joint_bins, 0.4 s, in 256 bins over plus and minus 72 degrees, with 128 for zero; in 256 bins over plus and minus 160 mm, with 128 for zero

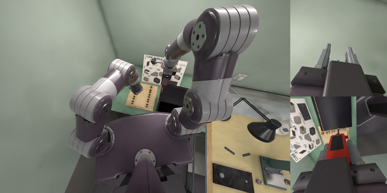R joints 3 4 23 120 0 32 110, 352 -203 1270, 1 0 -100, -92 39 -1, 46. L joints -37 41 49 80 69 -87 -99, 525 98 1242, 85 52 0, 1 0 -100, 42. Torso joints 993. Base. Camera 1 -11 1846, 41 -7 -91, -18 -98 0

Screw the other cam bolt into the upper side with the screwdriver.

141 119 123 132 128 138 114 98 128 128 128 128 128 128 128 115 128 128 128 128
